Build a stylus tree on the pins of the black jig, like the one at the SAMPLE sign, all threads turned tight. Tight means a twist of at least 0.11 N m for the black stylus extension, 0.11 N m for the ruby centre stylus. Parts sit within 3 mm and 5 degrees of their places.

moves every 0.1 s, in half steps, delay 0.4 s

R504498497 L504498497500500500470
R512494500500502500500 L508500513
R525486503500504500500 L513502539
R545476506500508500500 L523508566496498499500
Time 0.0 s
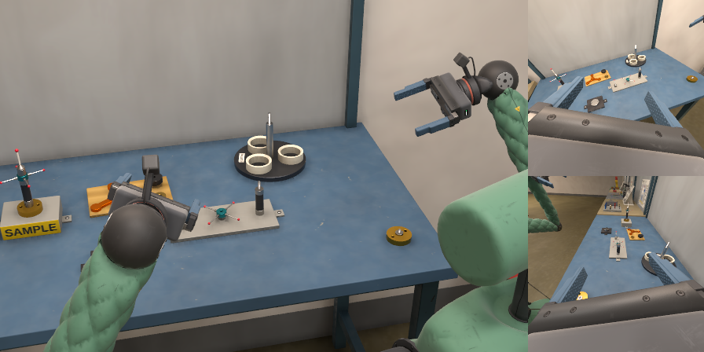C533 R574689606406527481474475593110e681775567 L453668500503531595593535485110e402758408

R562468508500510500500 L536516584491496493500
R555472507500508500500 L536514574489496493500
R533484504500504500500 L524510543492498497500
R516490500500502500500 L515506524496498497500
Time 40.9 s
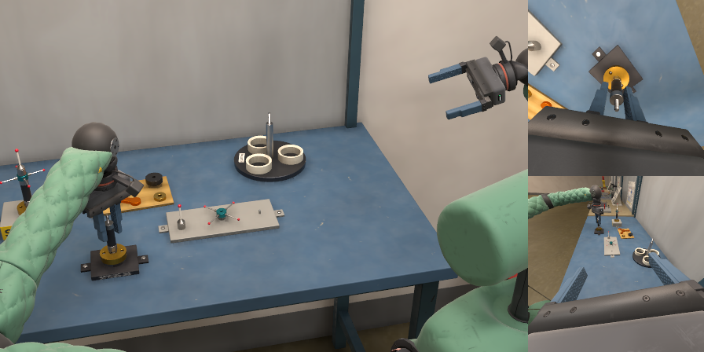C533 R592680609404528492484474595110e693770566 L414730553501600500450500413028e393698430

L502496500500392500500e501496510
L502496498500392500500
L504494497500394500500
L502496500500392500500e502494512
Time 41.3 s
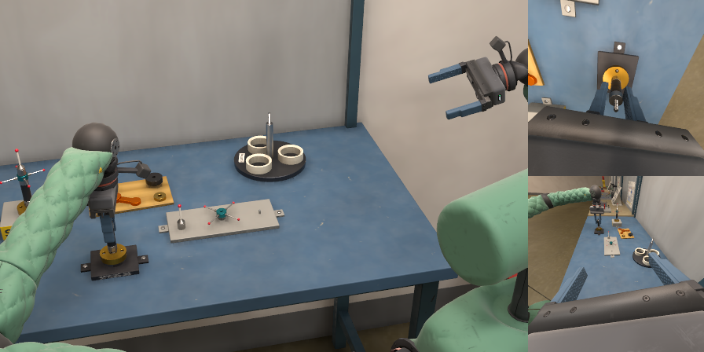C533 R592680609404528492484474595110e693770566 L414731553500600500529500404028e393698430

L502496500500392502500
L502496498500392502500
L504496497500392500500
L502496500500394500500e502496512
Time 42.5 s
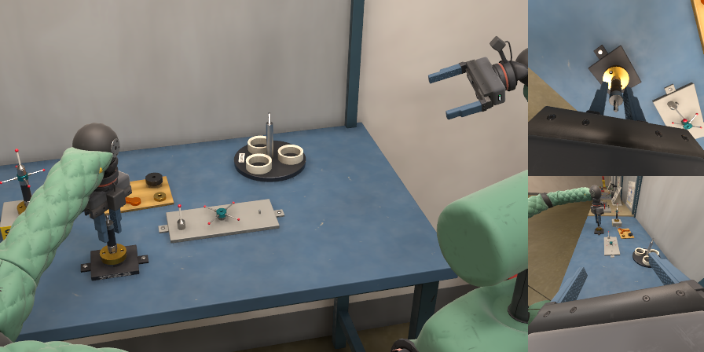C533 R592680609404528492484474595110e693770566 L414730553500600500539500592028e393695430

L504496499500452500500
hold
hold
hold
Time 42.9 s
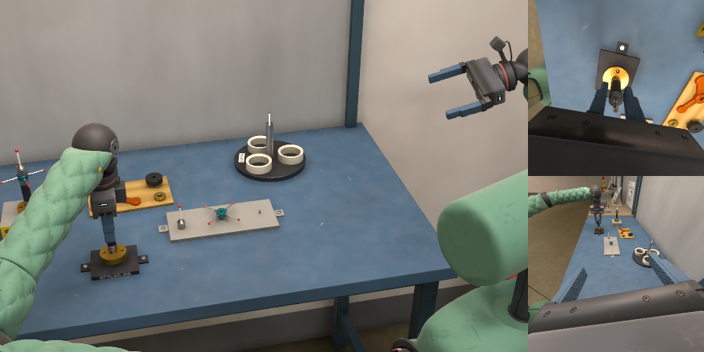C533 R592680609404528492484474595110e693770566 L414730553500600500466500594028e393696430

L502496498500500500472
hold
hold
hold
hold
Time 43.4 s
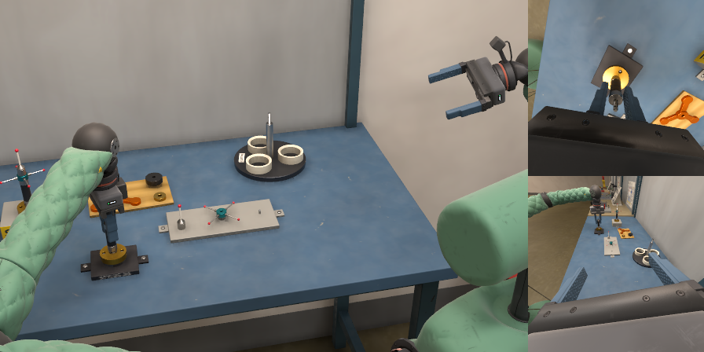C533 R592680609404528492484474595110e693770566 L414730553500600500453500588028e393696430

hold
L502496500500518500500
L502496498500552500500e502496512
L504498497500580502500
L504498499500596502500
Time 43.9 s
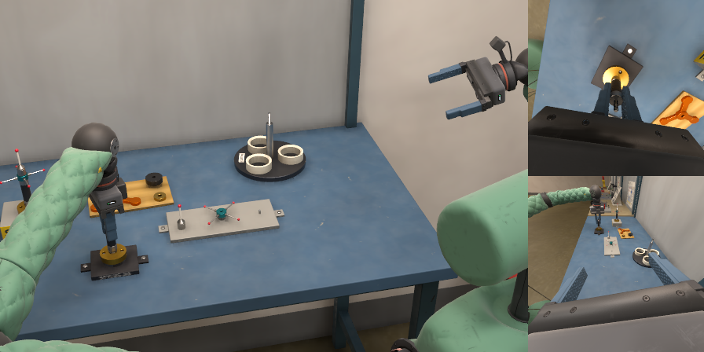C533 R592680609404528492484474595110e693770566 L414730553500600500453500588019e393696430

L502498500500604500500
L502498500500608500500e502498512
L502498498500608500500
L502498498500608500500
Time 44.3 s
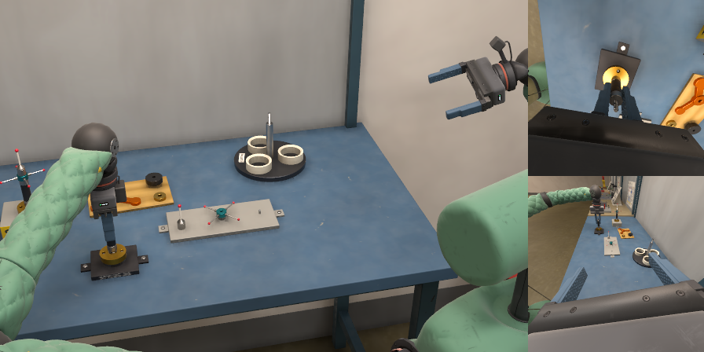C533 R592680609404528492484474595110e693770566 L414730553500600500495500600019e393696430

L502498500500608500500
L502498500500608500500e502500514
L502498500502610500500
L502498498502610500500
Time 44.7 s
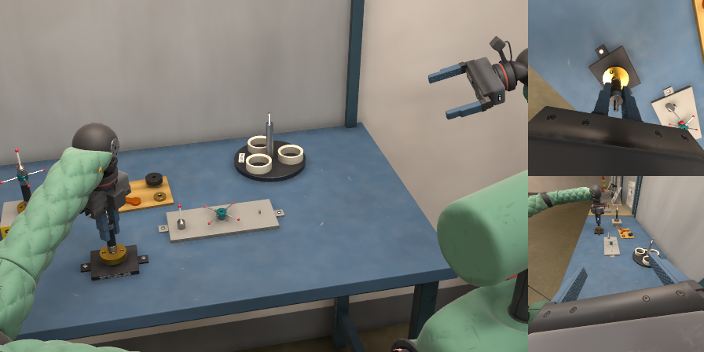C533 R592680609404528492484474595110e693770566 L414730553500600500569500572019e393696430

L502498498500610500500
L502498500500608500500e500502514
L502498500500608500500
L502498500502608500500
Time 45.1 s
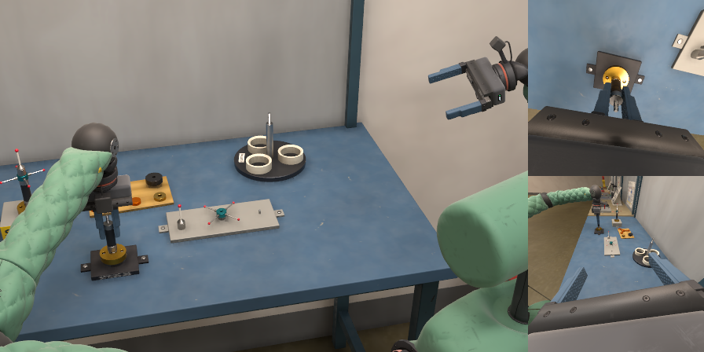C533 R592680609404528492484474595110e693770566 L414730553501600500600499499019e393697430

L504498497502608500500e502504512
L502498500500610500500
L502498500500608500500
L502498500500608500500e502498514
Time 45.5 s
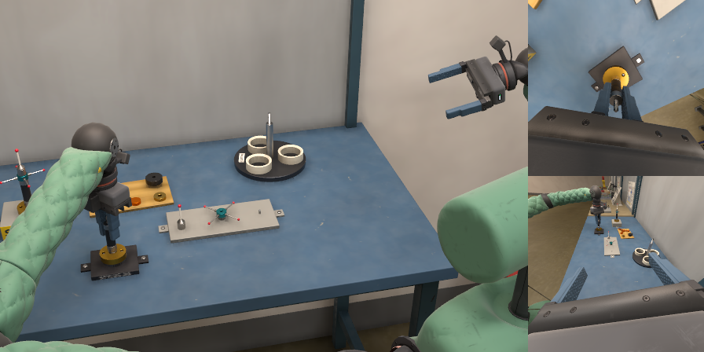C533 R592680609404528492484474595110e693770565 L414730553500600500568500427019e392698430

L502498500502606500500
L502498500502610500500
L502498500500608500500
L502498500500608500500e502498514
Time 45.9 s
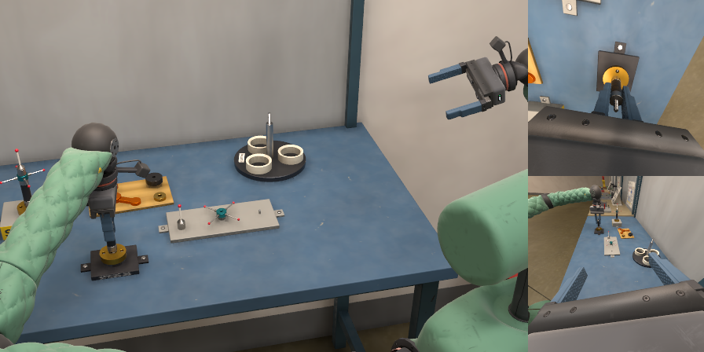C533 R592680609404528492484474595110e693770566 L414730553500600499493500400019e393698430

L502498500500602500500
L502498500502590500500
L502498500502566500500
L502498498500530500500
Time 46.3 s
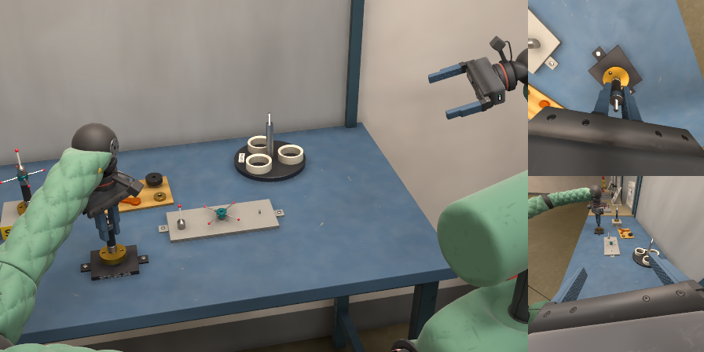C533 R592680609404528492484474595110e693770566 L414731553500600499422500438019e393698430

hold
hold
L502496498500500500500
hold
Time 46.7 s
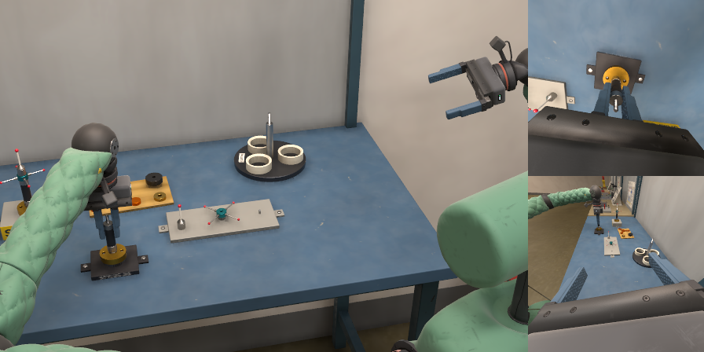C533 R592680609404528492484474595110e693770566 L414731553500600500400500491019e393699430

hold
hold
L504496499500490500510
L504498499500480502509
L504498499500460502500
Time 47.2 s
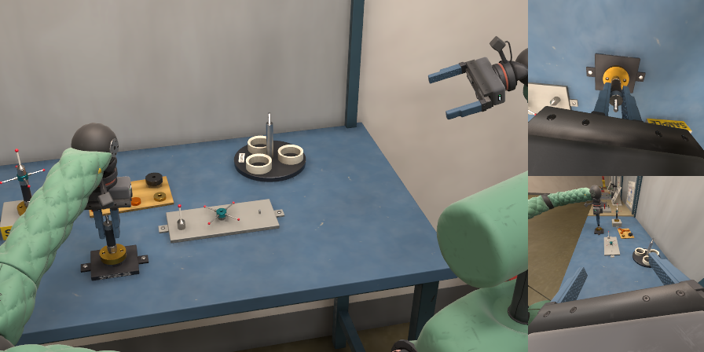C533 R592680609404528492484474595110e693770566 L414731553501600500400500492019e393699430

L502496500500440500500
L502496498500416500500
L504496497500400500500e502496512
L504496497500394500500
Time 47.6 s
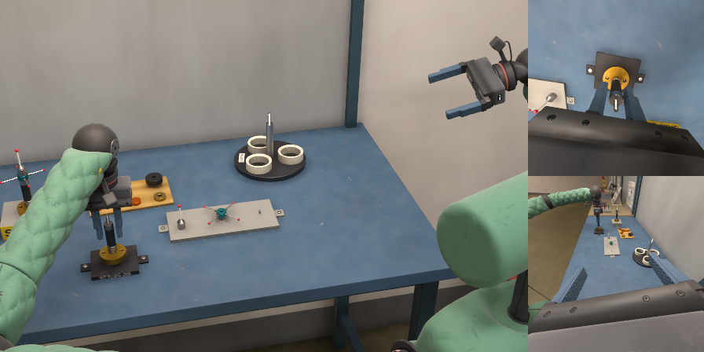C533 R592680609404528492484474595110e693770566 L414731553500600500403500476029e393699430

L502494500500392500500
L502496500500392500500e502494512
L502496498500394500500
L502496498500392500500
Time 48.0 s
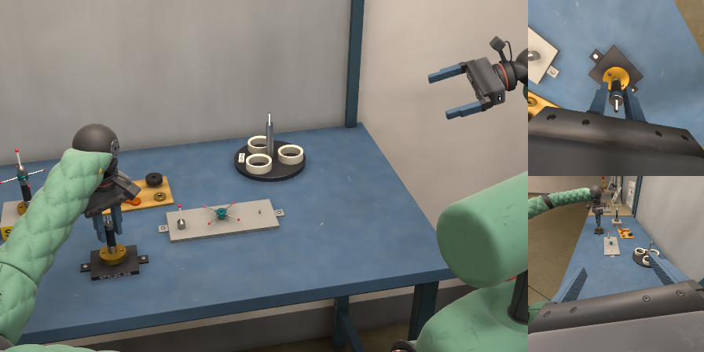C533 R592680609404528492484474595110e693770566 L414731553500600500441500419028e393698430

L502498498500392500500
L502496500500394502500
L504496499500394502500e501494510
L504496499500392500500
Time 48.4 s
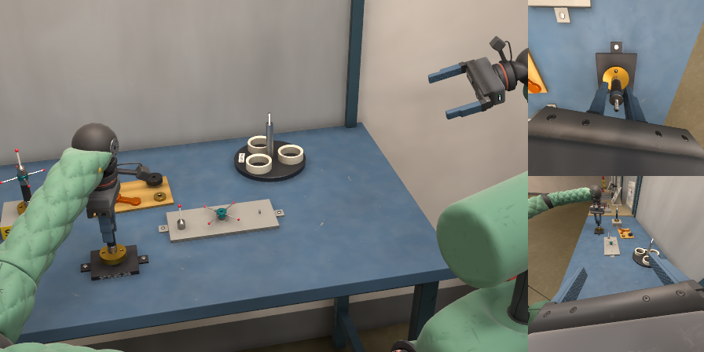C533 R592680609404528492484474595110e693770566 L414731553501600500520500402028e393698430

L502496498500394500500
L502496498500392500500
L502496498500394502500e501494510
L502496500500394502500
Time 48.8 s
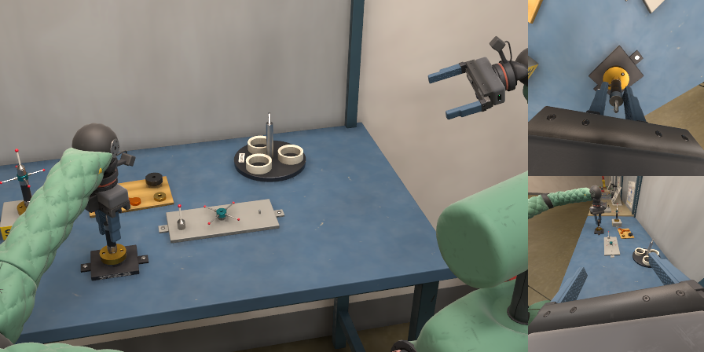C533 R592680609404528492484474595110e693770566 L414731553500600500584500446028e393697430

L504494499500392500500
L504496499500394500500
L502498498500394502500e501494510
L502498498500392502500
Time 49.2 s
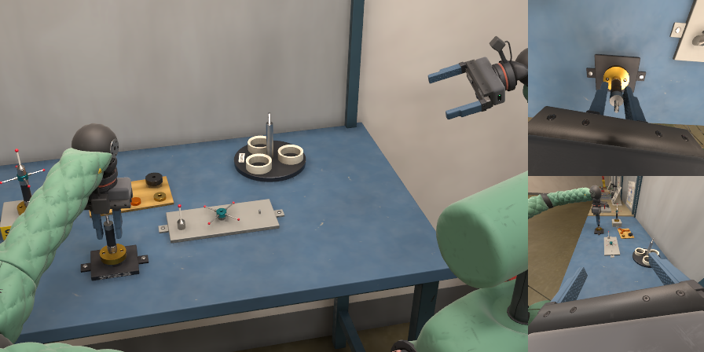C533 R592680609404528492484474595110e693770566 L414731553500600500597500525028e393697430

L502494498500392500500
L504496499500394500500
L504496499500396500500e502494512
L502496500500404500500
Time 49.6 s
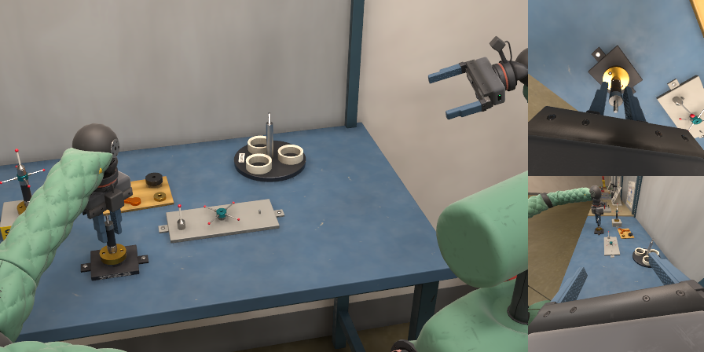C533 R592680609404528492484474595110e693770566 L414731553500600500548500588028e393696430

L502496498500418500500
L504496497500454500500
L502496498500484500500
hold
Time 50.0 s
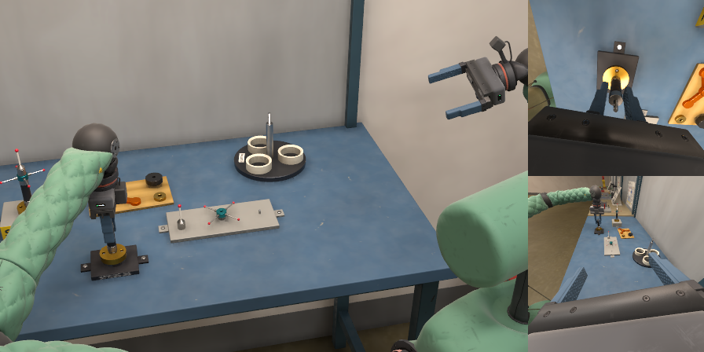C533 R592680609404528492484474595110e693770566 L414731553500600500472500596028e393695430

hold
L504496499500500502472
hold
hold
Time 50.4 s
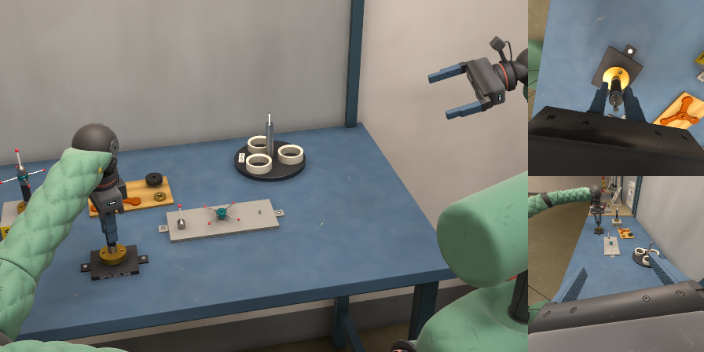C533 R592680609404528492484474595110e693770566 L414731553500600500453500588028e393696430

hold
L502496498
hold
L502496498500506500500
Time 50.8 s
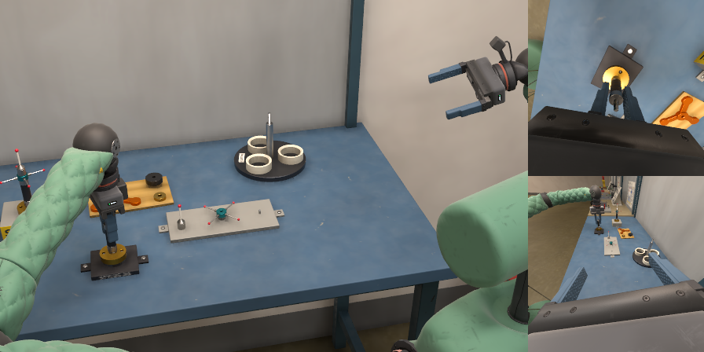C533 R592680609404528492484474595110e693770566 L414731553499600500452500588019e393696430

L502496498500536500500
L502496500500568500500
L502496500500590500500e502496514
L502496500500602500500
L502496500500606500500
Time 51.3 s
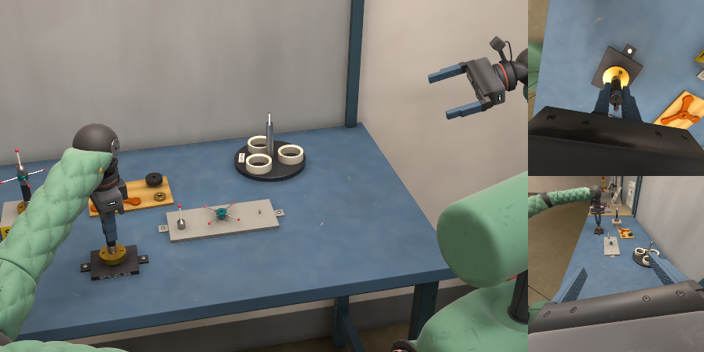C533 R592680609404528492484474595110e693770566 L414731553500600500463500593019e393696430

L502496500500606500500
L502496500502606500500e501500510
L502496500502608500500
L502496500502608500500
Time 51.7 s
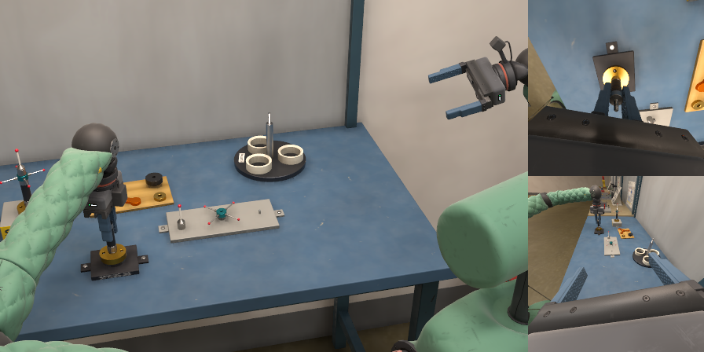C533 R592680609404528492484474595110e693770566 L414731553500600499536500593019e393696430

L504496499502606500500
L504498497502606500500e501498510
L502498498502608500500
L502496500500608500500
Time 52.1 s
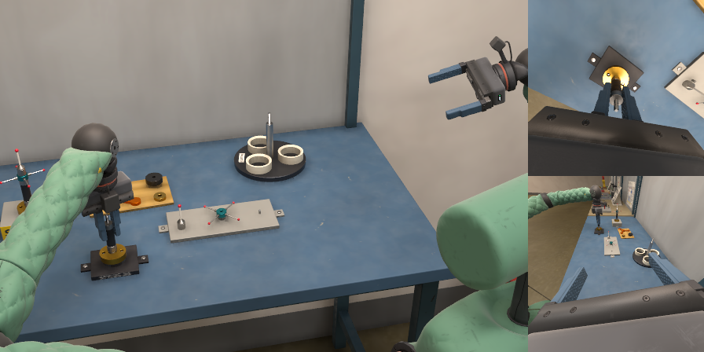C533 R592680609404528492484474595110e692770567 L414731553501600500593500538019e393697430

L502496500500608500500
L504496499500608500500e500504516
L502498498502606500500
L502498498502608500500e502498512
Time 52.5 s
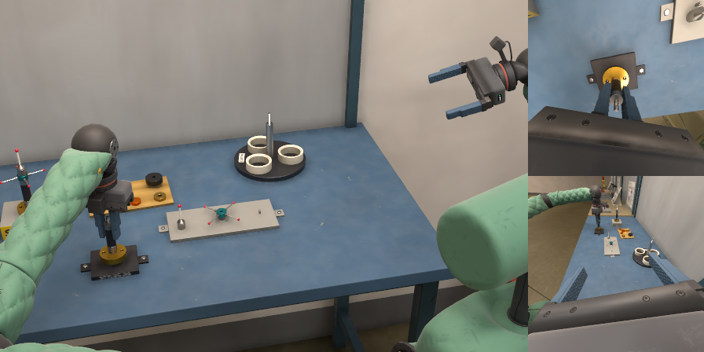C533 R592680609404528492484474595110e692771567 L414731553501600500591499459019e393697430

L502496498500610500500
L504496499500606502500
L504496499500608500500
L502496498500608500500e502498512
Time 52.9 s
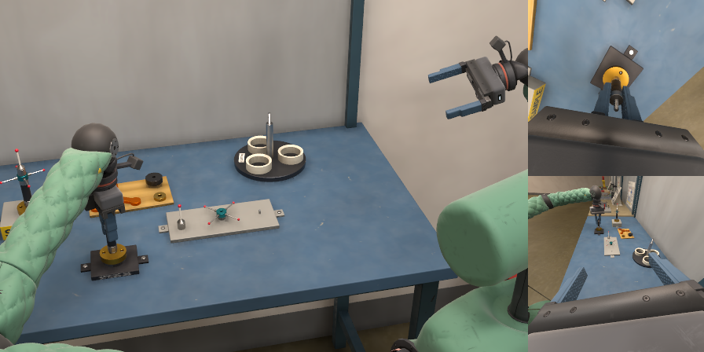C533 R592680609404528492484474595110e693770566 L414731553501600500532500405019e393698430

L502496498502608500500
L502496498502606500500
L502496500500604500500
L502498500500596500500e500502514
